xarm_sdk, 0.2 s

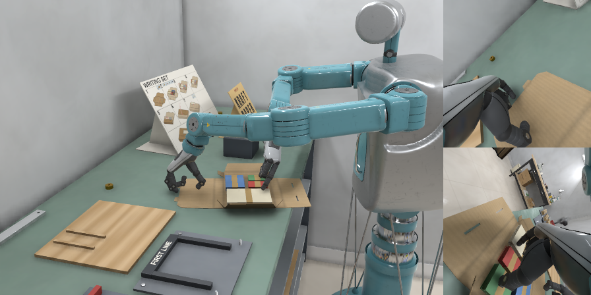R 440 149 29, 34 7 -94, -19 98 0, 50, tips 15 2 124, 15 90 125, 6 44 74. L 659 224 11, -25 0 -97, -97 -2 25, 37, tips 15 -11 112, 15 -83 113, 6 -44 74. Base. Camera 336 1349 583, 18 -92 -35, -98 -19 -1
right.set_servo_cartesian([439.6, 148.5, 28.9, 179.8, 20.2, -169.4])
right.set_gripper_position(441)
right.move_thumb(14.8, 2.2, 124.2)
right.move_index(14.9, 90.1, 125.4)
right.move_middle(6.1, 43.9, 74.3)
left.set_servo_cartesian([659.1, 224.3, 11.4, 165.7, 0.1, -89.1])
left.set_gripper_position(325)
left.move_thumb(15.0, -11.5, 112.3)
left.move_index(15.4, -82.6, 113.4)
left.move_middle(6.2, -43.7, 74.1)
base.move(0.0, 0.0, 0.0)

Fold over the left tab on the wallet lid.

right.set_servo_cartesian([440.3, 148.2, 25.1, 179.9, 20.0, -169.4])
right.set_gripper_position(436)
right.move_thumb(15.3, 2.6, 124.3)
right.move_index(15.3, 90.3, 125.5)
right.move_middle(6.1, 43.9, 74.4)
left.set_servo_cartesian([650.5, 223.7, 12.6, 166.0, 0.0, -89.1])
left.set_gripper_position(327)
left.move_thumb(14.9, -11.3, 112.2)
left.move_index(15.4, -82.8, 114.0)
left.move_middle(6.2, -43.7, 74.2)
base.move(0.0, 0.2, 0.0)
